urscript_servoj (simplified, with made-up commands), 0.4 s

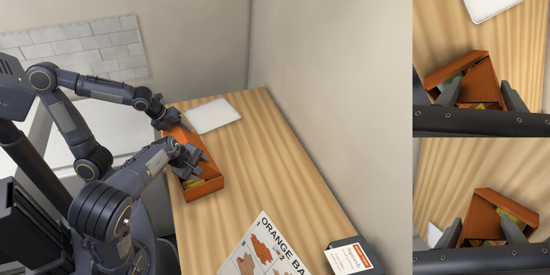R joints -47 14 -5 117 -44 41 -47, 407 -12 153, 51 12 -85, -76 -40 -51, 67. L joints -34 -6 -23 123 -27 36 -95, 413 197 152, 50 -15 -85, 74 -44 51, 68. Torso joints 501. Base. Camera 209 -587 933, 26 65 -72, 90 -43 -6
right: servoj([-0.8256, 0.2474, -0.0847, 2.0366, -0.7629, 0.7215, -0.8187])
right: rq_move(100)
left: servoj([-0.5897, -0.0998, -0.4049, 2.1546, -0.4771, 0.6346, -1.6653])
left: rq_move(98)
set_torso([0.501])
set_base([0.000, 0.000, 0.0000])

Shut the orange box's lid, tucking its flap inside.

right: servoj([-0.9251, 0.2622, -0.1490, 2.1751, -1.0640, 0.6127, -0.4906])
right: rq_move(101)
left: servoj([-0.5307, -0.1377, -0.3823, 2.3147, -0.6745, 0.4091, -1.5085])
left: rq_move(99)
